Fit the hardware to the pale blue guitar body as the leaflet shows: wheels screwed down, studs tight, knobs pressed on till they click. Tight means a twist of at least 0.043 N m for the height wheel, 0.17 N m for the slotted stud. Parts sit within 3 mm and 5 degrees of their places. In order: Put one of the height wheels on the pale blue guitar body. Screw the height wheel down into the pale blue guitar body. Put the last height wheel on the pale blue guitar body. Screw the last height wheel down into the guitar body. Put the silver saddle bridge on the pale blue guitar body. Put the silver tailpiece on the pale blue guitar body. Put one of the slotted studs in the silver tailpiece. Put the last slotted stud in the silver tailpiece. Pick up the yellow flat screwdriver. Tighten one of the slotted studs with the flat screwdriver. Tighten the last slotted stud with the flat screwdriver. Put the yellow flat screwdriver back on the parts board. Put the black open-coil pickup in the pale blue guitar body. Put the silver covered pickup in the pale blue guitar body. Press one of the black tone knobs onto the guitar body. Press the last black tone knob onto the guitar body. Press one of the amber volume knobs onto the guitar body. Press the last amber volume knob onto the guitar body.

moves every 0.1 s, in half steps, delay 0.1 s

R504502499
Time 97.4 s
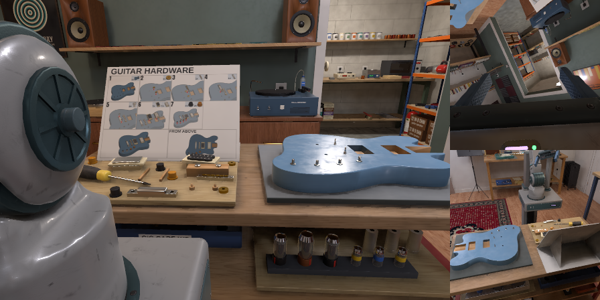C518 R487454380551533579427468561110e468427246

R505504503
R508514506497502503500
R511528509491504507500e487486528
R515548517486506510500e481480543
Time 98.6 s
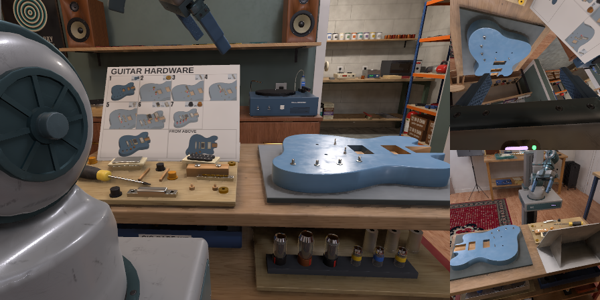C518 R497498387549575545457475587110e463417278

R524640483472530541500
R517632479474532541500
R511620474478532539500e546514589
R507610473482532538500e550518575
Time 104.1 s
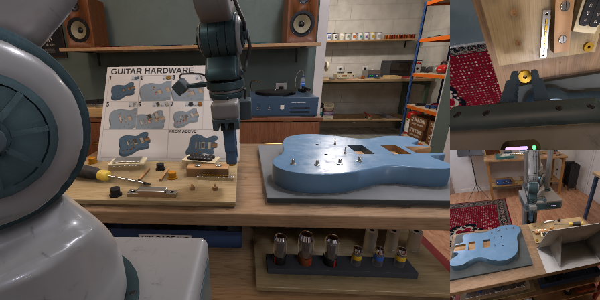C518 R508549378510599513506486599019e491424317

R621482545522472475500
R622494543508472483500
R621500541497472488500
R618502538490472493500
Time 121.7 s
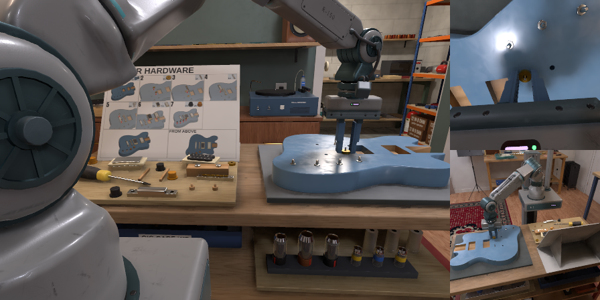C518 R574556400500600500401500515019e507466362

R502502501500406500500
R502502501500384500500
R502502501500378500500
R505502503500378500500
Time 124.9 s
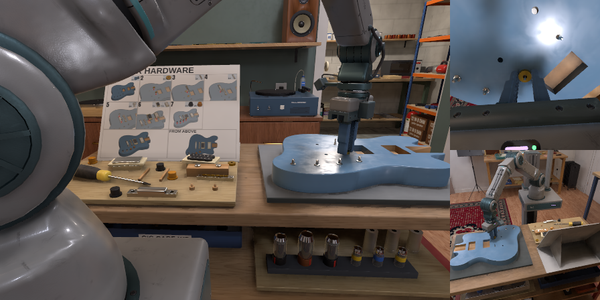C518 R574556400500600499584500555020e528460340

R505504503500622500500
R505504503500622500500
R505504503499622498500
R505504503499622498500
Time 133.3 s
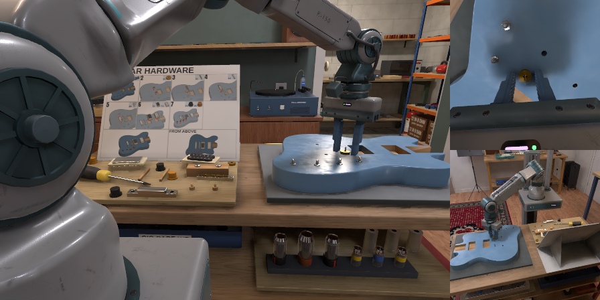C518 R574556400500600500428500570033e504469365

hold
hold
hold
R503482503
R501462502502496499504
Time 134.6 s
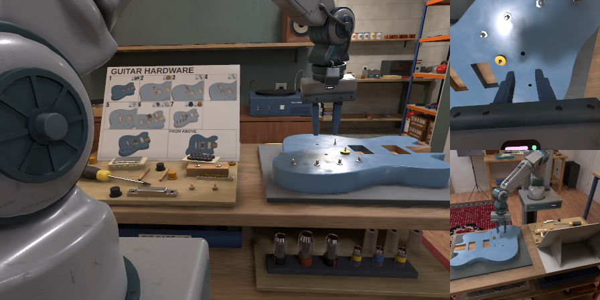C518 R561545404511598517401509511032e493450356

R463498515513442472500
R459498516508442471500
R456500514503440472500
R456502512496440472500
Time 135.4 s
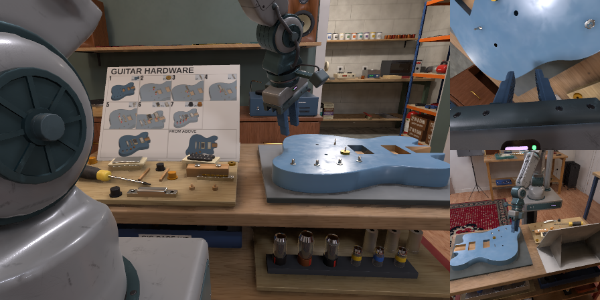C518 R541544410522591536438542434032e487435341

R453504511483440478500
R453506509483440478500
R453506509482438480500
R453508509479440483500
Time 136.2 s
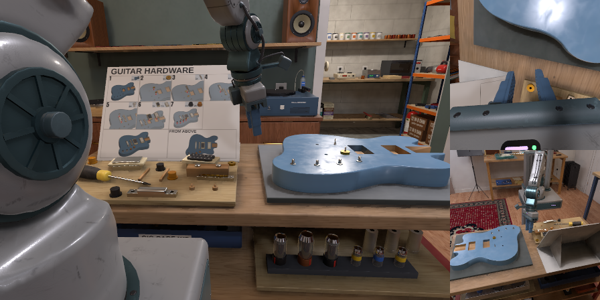C518 R520545413516595526525521405032e481433340

R457520504468442505500
R459524503471440506500
R463528502475440507500
R468534503479438508500
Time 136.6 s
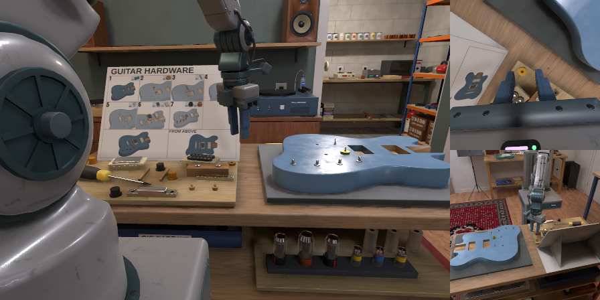C518 R510549414506599508563503422032e482437345

R478540502485440506500
R490540501491448505500
R498526501497468503500
hold
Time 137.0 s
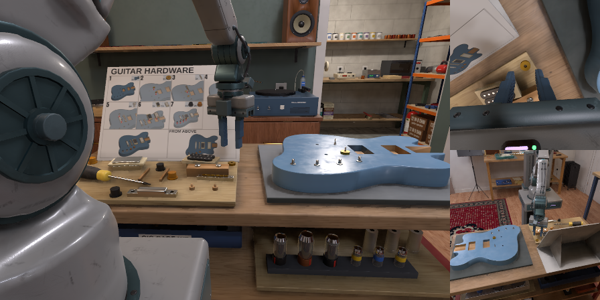C518 R506556414501600500588499453032e486442350

R502504501
hold
hold
R502502499
R502510499
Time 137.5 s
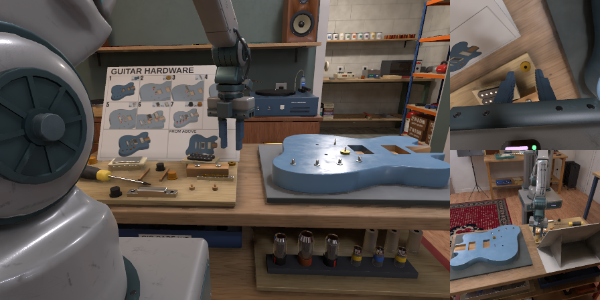C518 R506557414501600500589499455032e487442350

R501526498498502501500
R501538498
R502540499
R502534499
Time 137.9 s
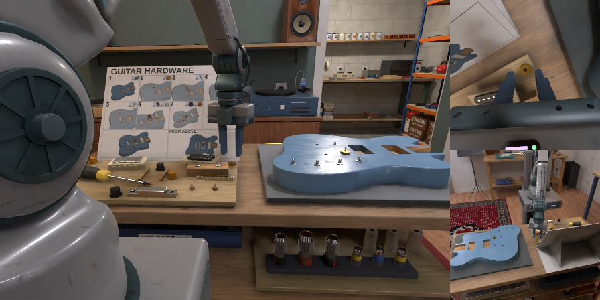C518 R506562413500600499589499454032e488444352

R504524499
R504518499
R502514501
R502512501
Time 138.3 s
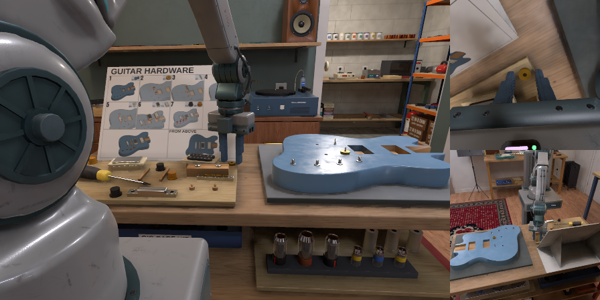C518 R506567413500600499589499454032e489447355

R502510501
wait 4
R502504499
hold
hold
R502504499
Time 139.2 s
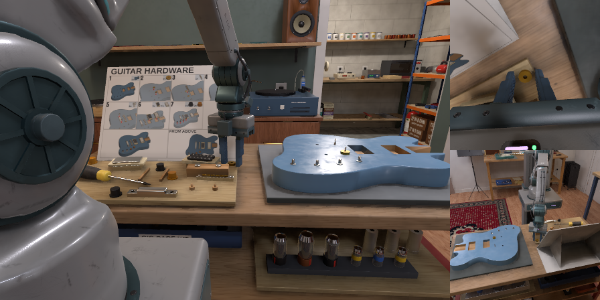C518 R506568413501600499589499454032e489448355

R502506499
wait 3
R502504499498500501485
hold
hold
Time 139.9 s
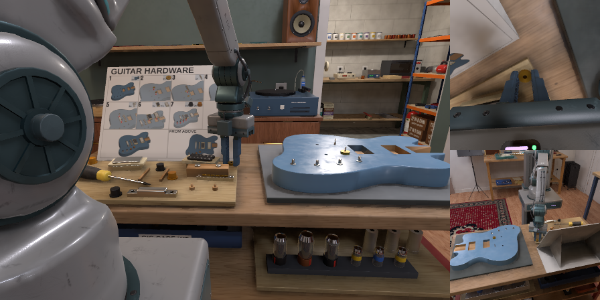C518 R505568413500600499589499454019e489448355

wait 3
R504482501
R504462501502496499500
R505444503505476496500
R509440502507454494500
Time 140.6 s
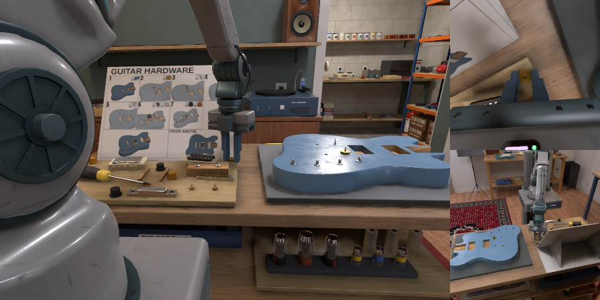C518 R506564413500600500589499455019e488445353

R524442506513442488500
R538450508520440482500
R548460509525442477500
R555470512525444472500
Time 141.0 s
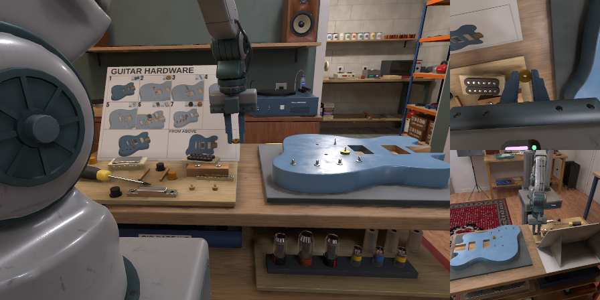C518 R510552414507599511599493491019e489438344

R561478512521444469500
R565482511516442468500
R569488510508440469500
R572492507500440471500
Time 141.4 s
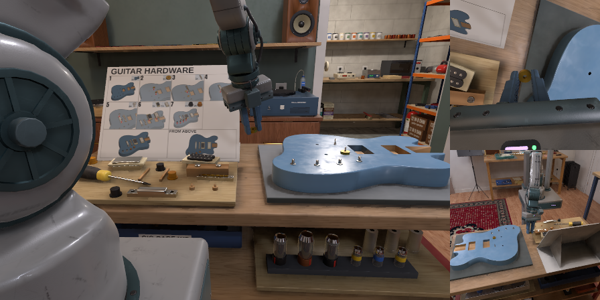C518 R522546417519593531591471529019e492434336

R572498507491440474500
R574502504487438475500
R574504504485438475500
R572504505485438475500
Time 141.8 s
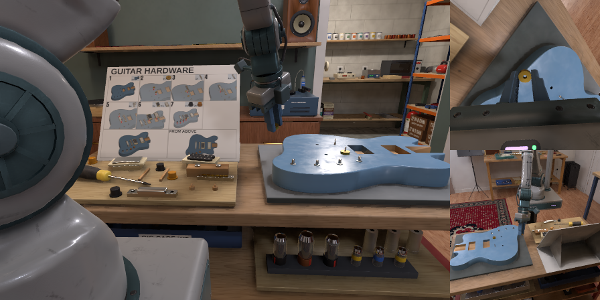C518 R534544418522590537567458561019e504436333

R569504503480438479500
R567506502473440485500
R565506501469442492500
R560506500465442500500
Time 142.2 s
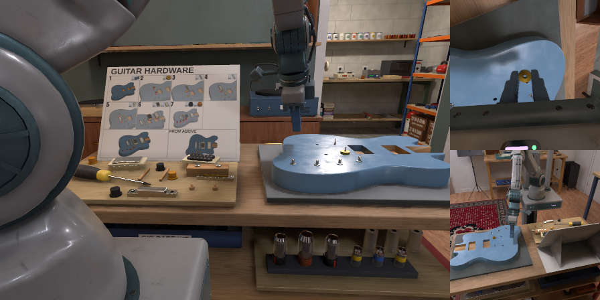C518 R551545419520592533520463591019e518443331

R557504496462444504500
R557504496463444508500
R558504498467442509500
R560504500474442509500
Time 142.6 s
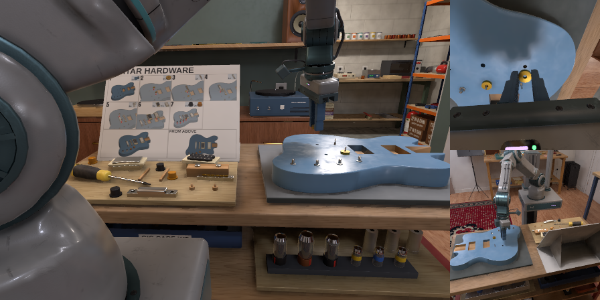C518 R562545418508599513481488597019e531457334

R555504503483448507500
R547502504491456505500
R530500504496474501500
hold
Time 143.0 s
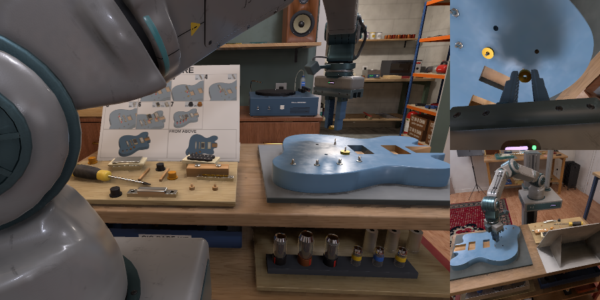C518 R573546418501600501446500584019e537472341

R505502503
R505502503500500500500
hold
hold
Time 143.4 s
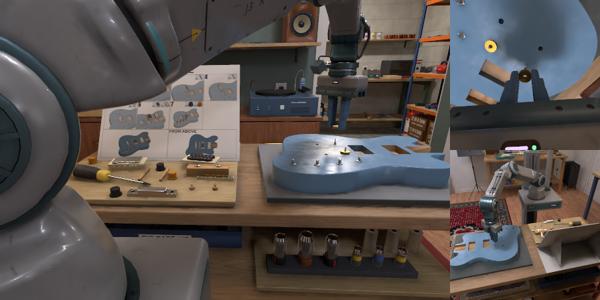C518 R574546418501600500442500582019e537474342

R503502503
hold
hold
R505502505
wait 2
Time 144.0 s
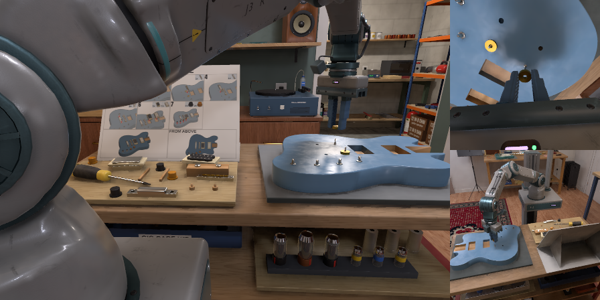C518 R574546418501600500442500582019e537474342

hold
R505512505498500501500
R508522506
R508528508
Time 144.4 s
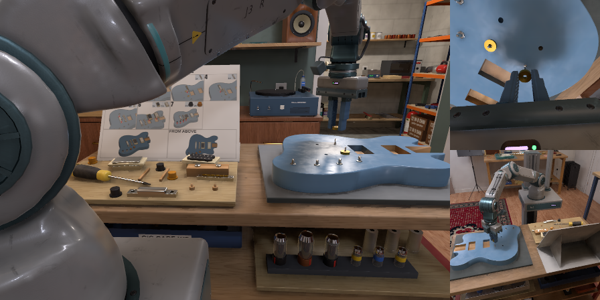C518 R575547418501600499442501582019e537475342

R507526504
R505524503
R505520503
R505518505
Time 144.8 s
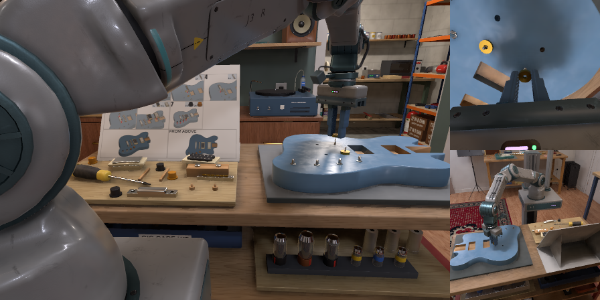C518 R575552418501600499442501582019e537477343

R503516503
R503514503
R505510503
R505510505
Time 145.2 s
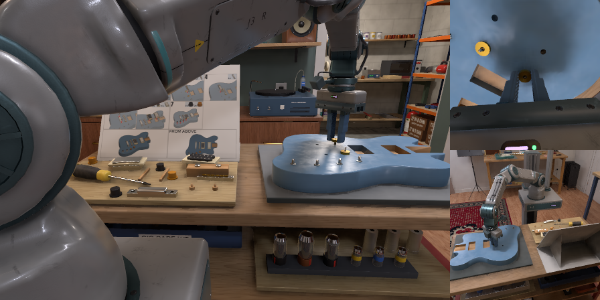C518 R575555418501600499442501582019e538479343

hold
hold
R505502505
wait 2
R505502503500546500500
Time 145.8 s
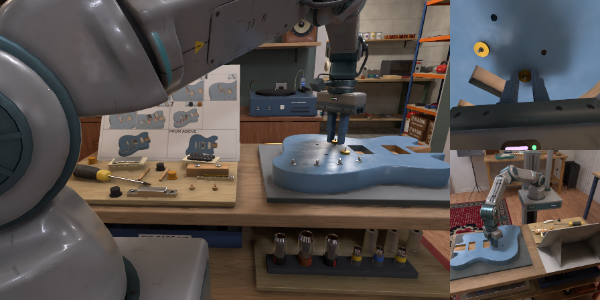C518 R575556418500600499442501582019e538479344

R505502503500592500500
R505502503500612500500
R505502503500614500500
R503502503500614500500e474458503
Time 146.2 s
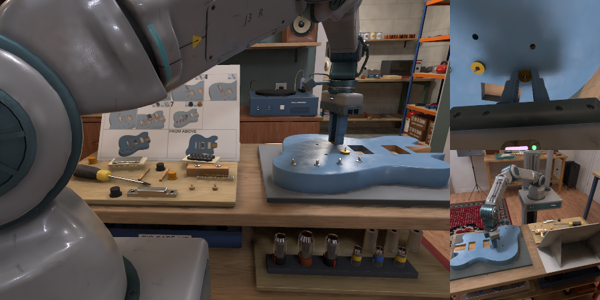C518 R575556418500600499491501600019e536478345

R503502503499614498500
R503502503499614498500
R502504501500614500500
R502504501500614500500
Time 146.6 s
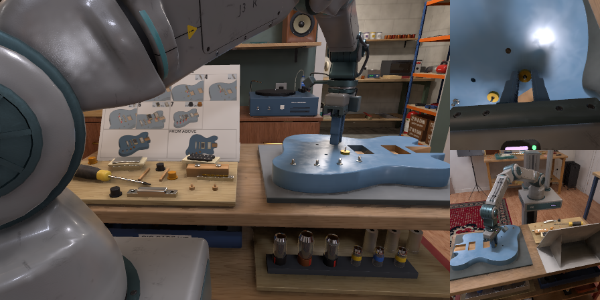C518 R575556418500600500568500573019e534476347

R503504503500614500500
R503504503498614501500
R503504503500614500500
R503504503499614498500
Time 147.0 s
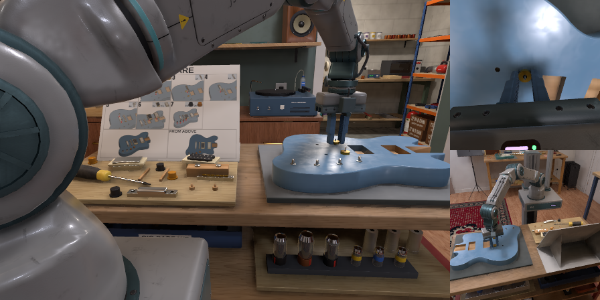C518 R575556418500600500600500499019e530474350

R503504503499614498500
R503504503500614500500
R501504504500614500500
R503504503500614500500
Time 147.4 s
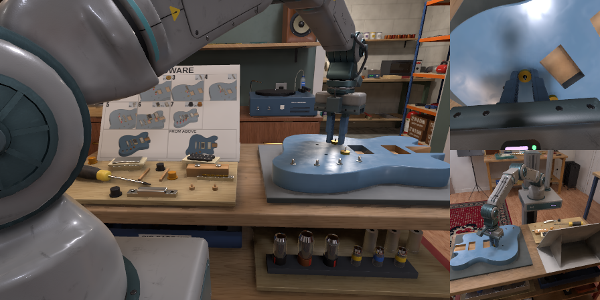C518 R575556418501600500567500426019e526473353

R503504503500614500500e462470513
R504504505500614500500
R504504505500614500500
R504504505500614500500
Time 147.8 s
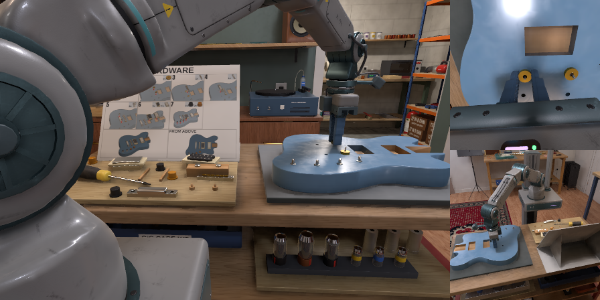C518 R574556418501600500490500401019e523473356

R504504505500614500500
R505504505500614500500
R505504505500614500500
R505504503499614498500
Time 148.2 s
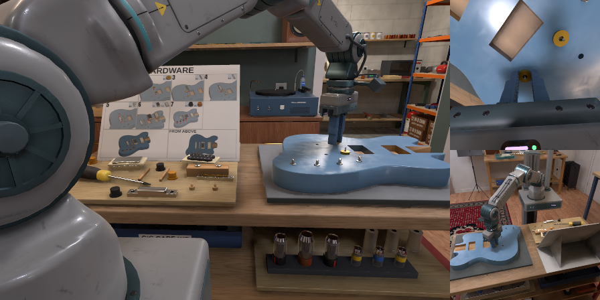C518 R575556418500600499420500440019e520475359

R505504503499606498500
R505504503500568500500
hold
hold
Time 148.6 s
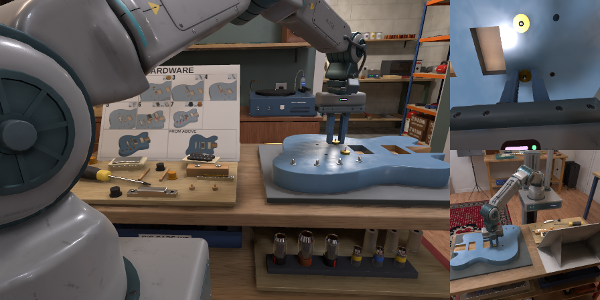C518 R575556418500600499400500506019e517476362

hold
R503502503498450501509
R505500503498402501500
R505500503501380502500
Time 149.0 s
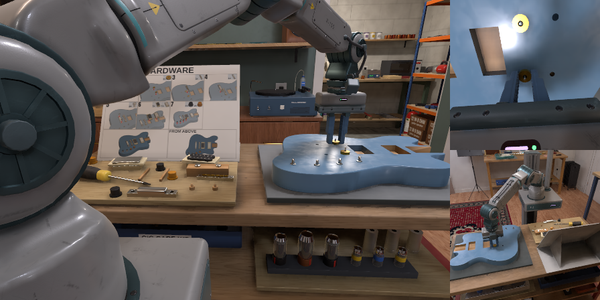C518 R575556418500600499400500495027e517476361

R505500503501378502500
R505502503500378500500
R503502503500378500500
R503502503501378502500
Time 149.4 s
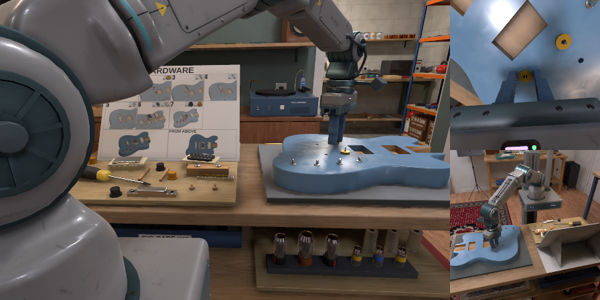C518 R575556418501600499440500420028e520474358

R505502503499378502500
R505502503498378501500e499468482
R503504503501378502500
R503502503501378502500
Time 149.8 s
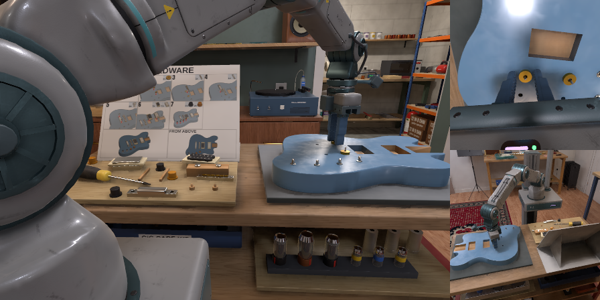C518 R575556418501600499525499403028e524474355

R505504503501380502500
R503504503498380501500
R505502503500378500500
R505502503501378502500
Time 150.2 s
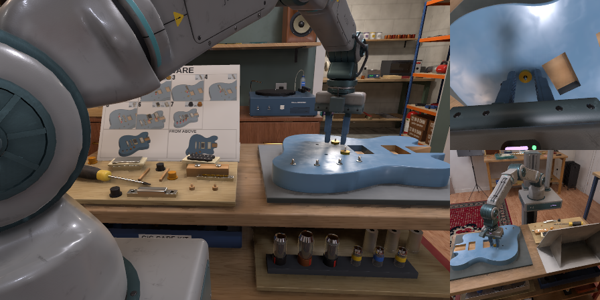C518 R575556418500600500590499457028e528474351

R505502503499378502500
R503504503498378501500
R504502505500378500500
R503502503501378502500
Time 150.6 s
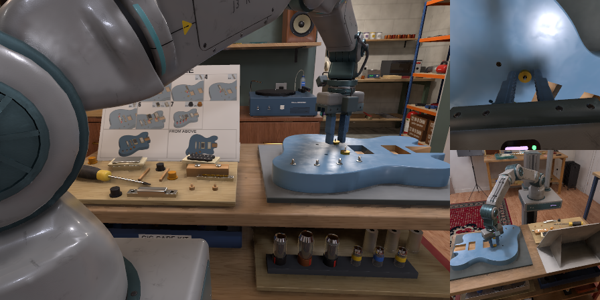C518 R575556418500600499590500544028e532475348

R505502503501378502500
R505504503501378502500
R505502503501378502500
R505502505500380500500
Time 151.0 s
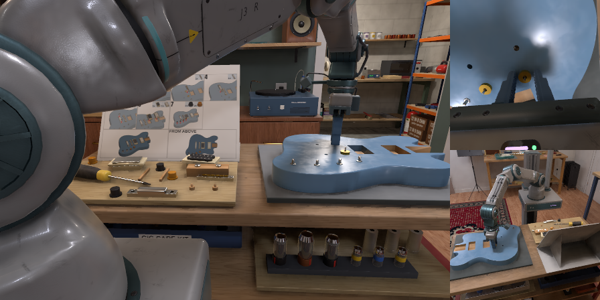C518 R575556418500600499523501597028e535477346

R504502505500396500489
R503504503500476500500
R503502503500566500500e483466499
R503502503500612500500
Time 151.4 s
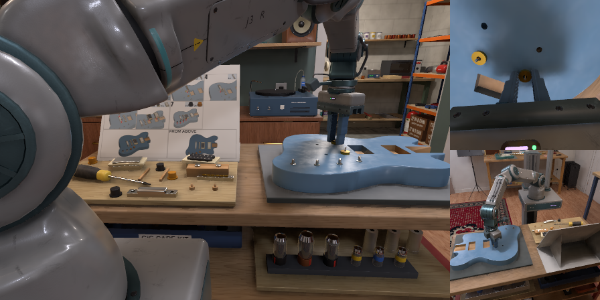C518 R575556418500600499463501593020e537478344

R503502503500622500500
R503502503500622500500
R503502503500622500500
R503502503500622500500
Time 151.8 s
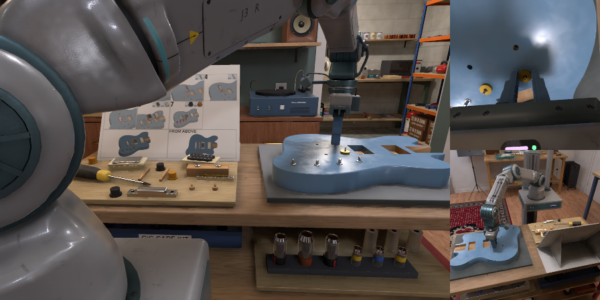C518 R575556418500600499546501589020e535477346

R503502503499622498500
R503502503499622498500
R503502503500622500500
R503502503500622500500
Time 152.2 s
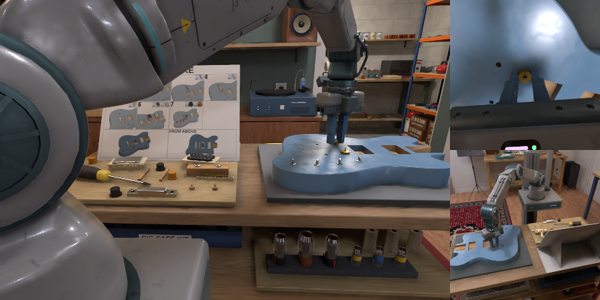C518 R575556418501600500598499521020e531475349

R503502503500620500500
R503502503500620500500
R503502503500622500500
R503502503500622500500
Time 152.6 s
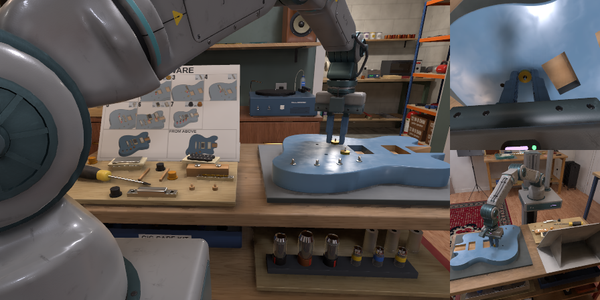C518 R575556418500600500578500438020e527474352

R503502503500622500500
R503502503499622498500
R503502503499622498500e461468515
R505502503500622500500
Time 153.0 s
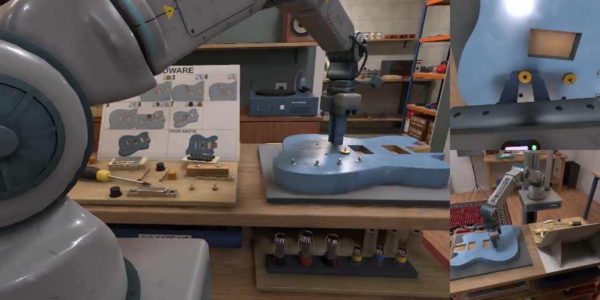C518 R575556418501600499501499400020e523474356

R505502503500622500500
R505502503499622498500
R505502503499622498500
R505502503500622500500
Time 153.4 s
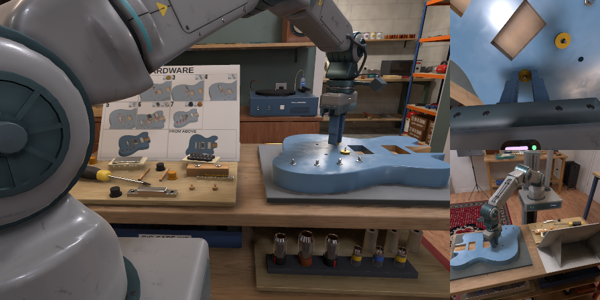C518 R575556418501600499423500436019e520475359

R505502503500612500500
R505502503499572498500
hold
R503502503500504500500
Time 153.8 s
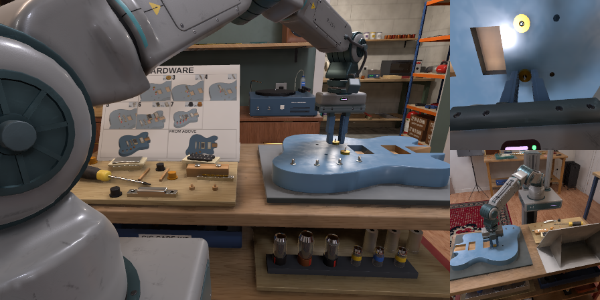C518 R575556418500600499400500506019e517476361

hold
R505502503498492501509
R504502501498450501500
R505502503500406500500
